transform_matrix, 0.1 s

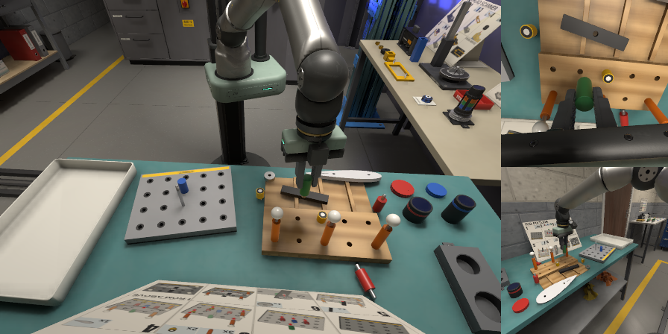R 732 0 142, 9 -1 -100, 17 99 1, 21. Base. Camera 1044 -209 538, -69 19 -70, 27 96 -1
matrix: -0.981 0.171 0.094 0.732 0.171 0.985 -0.007 0.000 -0.093 0.009 -0.996 0.142; gripper: 0.021
base: 0.000 0.000 0.000

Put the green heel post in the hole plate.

matrix: -0.978 0.187 0.093 0.721 0.186 0.982 -0.017 -0.057 -0.095 0.000 -0.996 0.148; gripper: 0.000
